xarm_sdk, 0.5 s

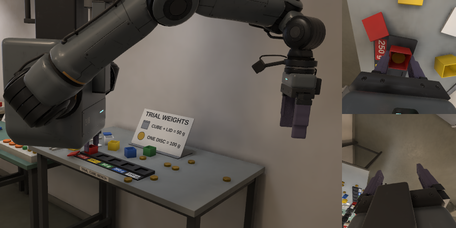R 590 -152 420, 0 0 -100, 0 -100 0, 94. L -150 740 41, 0 0 -100, 55 83 0, 49. Base. Camera 363 -933 595, -6 98 -20, 100 7 5
right.set_servo_cartesian([590.4, -152.3, 419.6, -180.0, 0.1, 0.0])
right.set_gripper_position(850)
left.set_servo_cartesian([-149.5, 740.2, 40.9, 180.0, -0.1, 146.4])
left.set_gripper_position(442)
base.move(0.0, 0.0, 0.0)

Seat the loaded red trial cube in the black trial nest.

right.set_servo_cartesian([590.6, -151.9, 419.4, -180.0, 0.1, 0.0])
left.set_servo_cartesian([-149.5, 740.4, 39.9, 180.0, -0.2, 146.4])
left.set_gripper_position(577)
base.move(-0.2, 0.2, 0.0)
